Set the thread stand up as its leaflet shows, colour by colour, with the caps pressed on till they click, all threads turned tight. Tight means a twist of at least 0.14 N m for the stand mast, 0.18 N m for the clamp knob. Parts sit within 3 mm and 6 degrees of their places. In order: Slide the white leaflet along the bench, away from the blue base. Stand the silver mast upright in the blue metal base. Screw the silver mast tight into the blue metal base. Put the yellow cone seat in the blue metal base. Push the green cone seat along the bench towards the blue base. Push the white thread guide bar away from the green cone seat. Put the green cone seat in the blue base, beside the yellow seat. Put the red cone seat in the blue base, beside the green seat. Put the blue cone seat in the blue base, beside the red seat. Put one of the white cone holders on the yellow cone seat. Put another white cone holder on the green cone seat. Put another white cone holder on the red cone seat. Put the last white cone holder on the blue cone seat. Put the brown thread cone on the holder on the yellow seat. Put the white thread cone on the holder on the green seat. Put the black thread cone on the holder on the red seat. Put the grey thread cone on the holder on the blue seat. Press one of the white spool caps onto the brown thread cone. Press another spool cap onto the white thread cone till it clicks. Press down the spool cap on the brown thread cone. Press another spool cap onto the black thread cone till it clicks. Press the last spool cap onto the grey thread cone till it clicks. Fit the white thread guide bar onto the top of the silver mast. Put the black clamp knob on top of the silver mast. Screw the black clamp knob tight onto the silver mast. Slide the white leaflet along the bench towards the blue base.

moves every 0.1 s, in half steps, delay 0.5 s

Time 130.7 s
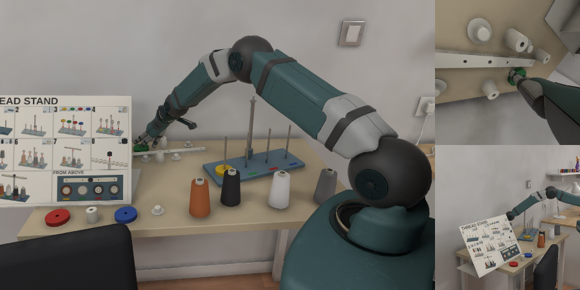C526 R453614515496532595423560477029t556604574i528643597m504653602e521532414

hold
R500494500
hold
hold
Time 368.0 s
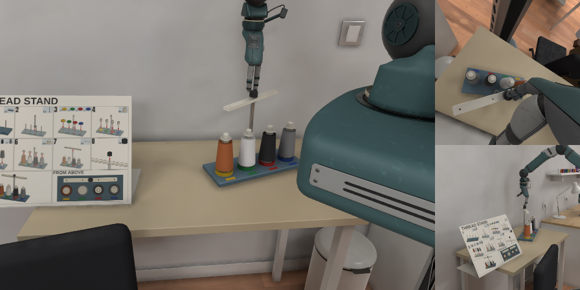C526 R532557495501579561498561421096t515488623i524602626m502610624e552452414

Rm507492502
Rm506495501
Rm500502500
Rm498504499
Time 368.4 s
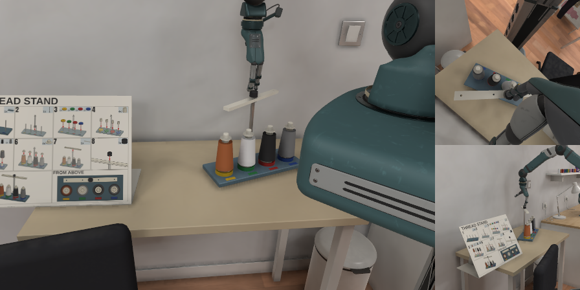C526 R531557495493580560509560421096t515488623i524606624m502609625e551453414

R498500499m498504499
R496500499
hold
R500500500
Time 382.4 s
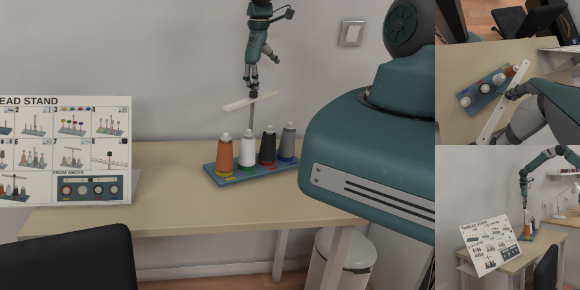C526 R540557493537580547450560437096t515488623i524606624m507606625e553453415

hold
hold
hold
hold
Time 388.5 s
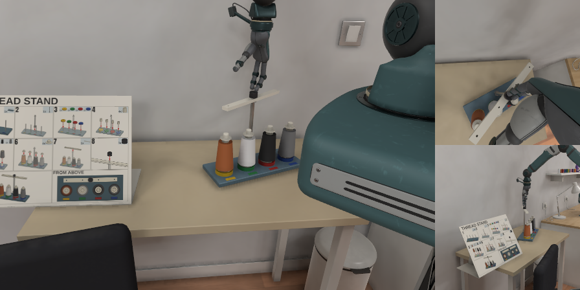C526 R527557475468580449543560567096t515488623i524606624m507608625e555447410

R530500519500382500500
R524500526500382500500
R518500530500380500500
R511500534500380500500
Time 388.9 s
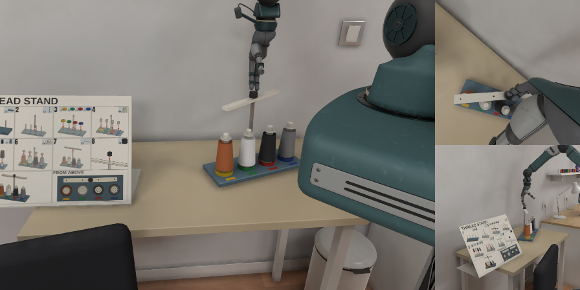C526 R536557473514580442481560578096t515488623i524606624m506607625e556449411

R504500535500380500500
R496500536500378500500
R490500535500378500500
R482500532500378500500
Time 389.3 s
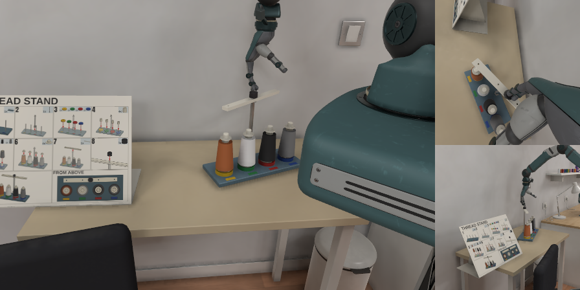C526 R543557479553580472430560538096t515488623i524606624m506607625e556451414

R477500529500376500500
R468500522500376500500
R466500515500382500500
R471500508500400500500
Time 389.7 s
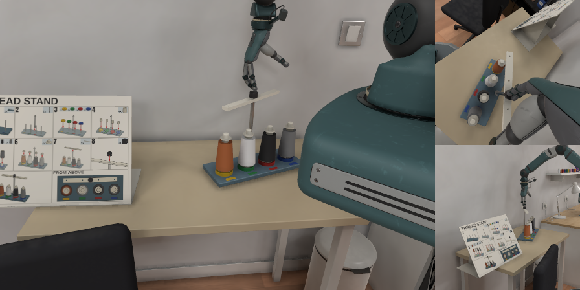C526 R543557488556580521425560472096t515488623i524606624m506607625e554453415

R479500502500424500500
R487500500500458500500
hold
hold
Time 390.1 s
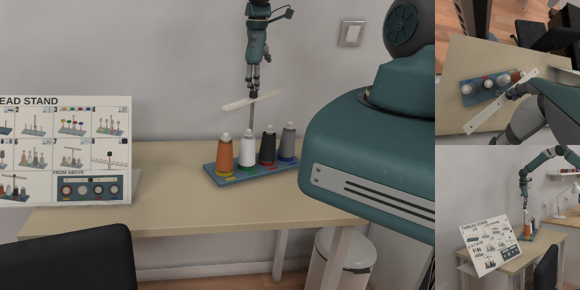C526 R537557495520580557473560425096t515488623i524606624m506607625e552453415

hold
R501512498
R501522498500504500500
R507520498500524500500
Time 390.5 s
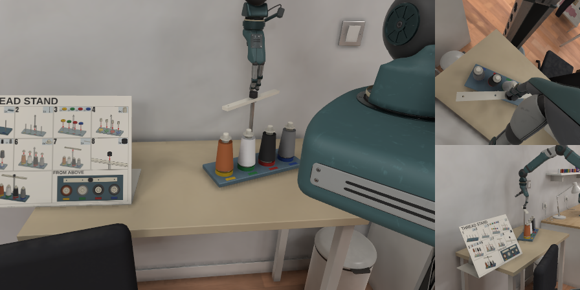C526 R532557496493580560509560420096t515488623i524606624m506607625e552453414

R515516500500552500500i500501500
R525516499502586501500m501504500
R531516493502610501500i500504499m501505500
R534514485504622501500i500505498m501506500
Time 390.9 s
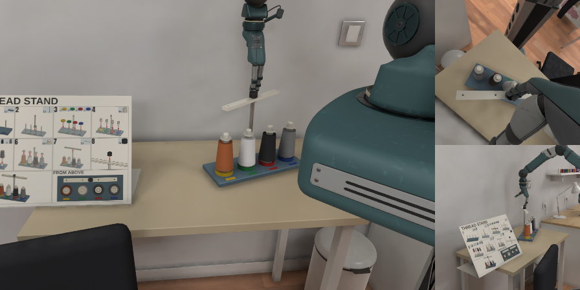C526 R532558495494580560508560420096t515488623i524605624m506604625e552453414

R531514480502624501500m501507500
R524516474502624501500i500506498
R519516470502624501500i500507497m501508500
R512516466502624501500m501509500
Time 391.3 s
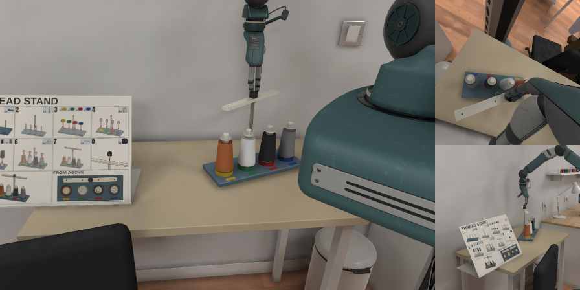C526 R537558494525580554467559427096t515488623i524602625m506603625e552454415

R506516464500624500500i499508497m500510500
R498516466498624499500
R491516466498622499500i499508497m500511500
R482516470498622501500i499507497m500511499
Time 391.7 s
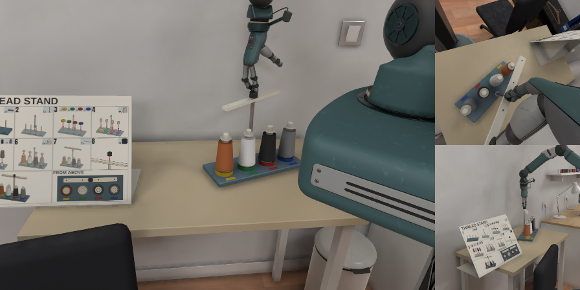C526 R543558487558580517423560478096t515488623i524603625m507603625e554453415

R476516474496620501500m499512499
R472516481494620500500m499512498
R469516485494618500500m499513498
R467516492494618500500m499514498
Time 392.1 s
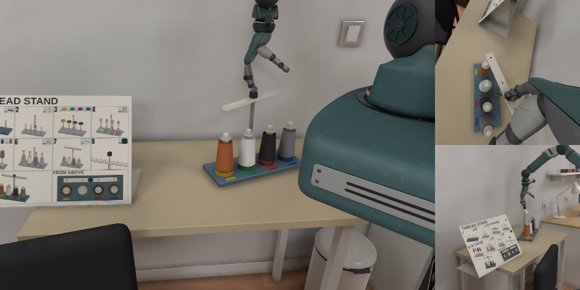C526 R542558478550581469432559544096t515488623i524605624m507603626e555451413

R465516498494618500500i501503499
R467516507494618500500m499515497
R469516512494618500500i501502499m500516497
R472516517494616500500i501501500
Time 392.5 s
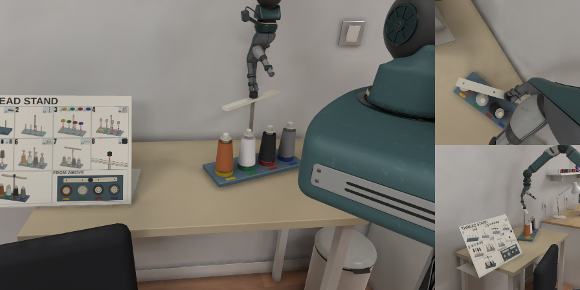C526 R535558474510581443486558580096t515488623i523608624m507603626e556448411

R475518522494616500500i500497501m501516497
R481518528494618500500i500496502
R487518531496618501500
R494520534498618499500m501515497
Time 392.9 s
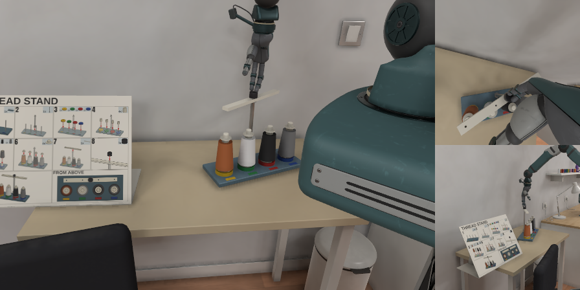C526 R527558476463581454548559565096t515488623i524610623m505604626e555448410

R501518534498618499500m501516497
R507518533500620500500
R512520531500616500500
R515520525502598501500m501515497
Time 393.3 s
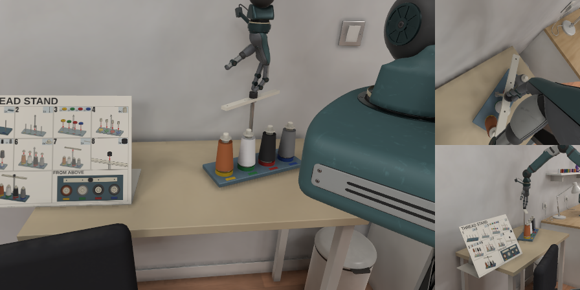C526 R523558483440580494579560509096t515488623i524606624m506605625e553449411

R513516519504576501500
R507508512504544501500
R500498506504514501500
R494498498504478501500
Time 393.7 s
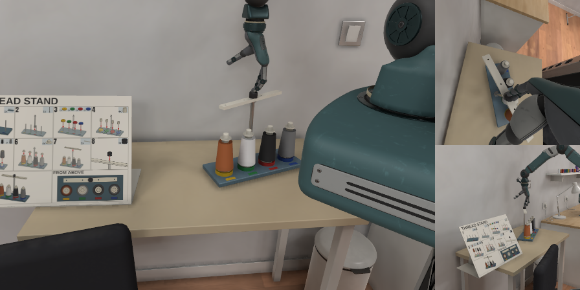C526 R525558491455581538561559447096t515488623i524606624m506606625e551451413

R488502490504448501500m501510498
R483504480502418501500m501507498
R481504473502394501500m501505499
R485504466502382501500m500504499
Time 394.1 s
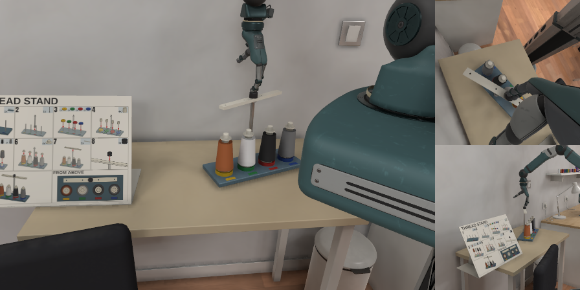C526 R527557494471581551540559429096t515488623i524606624m507611625e551452413

R492504464502380501500m500503499
R500504465500382500500m500502499
R506504464500384500500m500502499
R512502466500384500500m500501499
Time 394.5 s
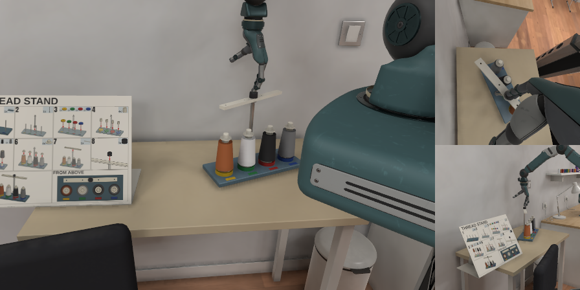C526 R523557490449580530569560459096t515488623i524606624m507613625e552450412

R517502470500384500500
R524502474500386500500m501500500
R529502479500386500500m500499500
R533500487500384500500
